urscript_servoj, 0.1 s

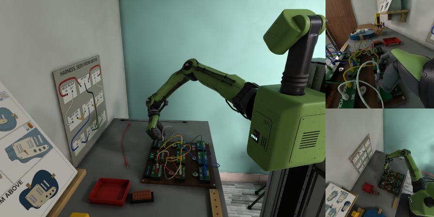R joints -51 111 78 69 98, 366 -399 857, -40 46 -79, 72 69 4, 0, tips 17 35 106, 24 53 108, 7 46 62, -10 43 55. Torso joints 594. Base. Camera 546 500 1412, -19 -91 -38, -98 21 -2
servoj([-0.8890, 1.9357, 1.3645, 1.1994, 1.7159])
rq_move(255)
set_thumb([0.017, 0.035, 0.106])
set_index([0.024, 0.053, 0.108])
set_middle([0.007, 0.046, 0.062])
set_ring([-0.010, 0.043, 0.055])
set_torso([0.594])
set_base([0.000, 0.000, 0.0000])

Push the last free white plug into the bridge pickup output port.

servoj([-0.8946, 1.9324, 1.3686, 1.1683, 1.7707])
rq_move(254)
set_thumb([0.020, 0.045, 0.101])
set_index([0.021, 0.043, 0.101])
set_base([0.000, 0.000, -0.0001])
